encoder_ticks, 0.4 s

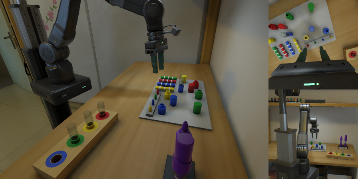R joints -20 44 68 -3 62 21, 653 138 169, 11 0 -99, 0 -100 0, 44. Torso joints 404. Base. Camera 934 -409 370, -55 71 -44, 81 59 -5
1819,2548,2818,2017,2759,2291,44,404,0,0,2048

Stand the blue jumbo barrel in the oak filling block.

1754,2670,2606,2039,2896,2339,44,404,0,0,2048
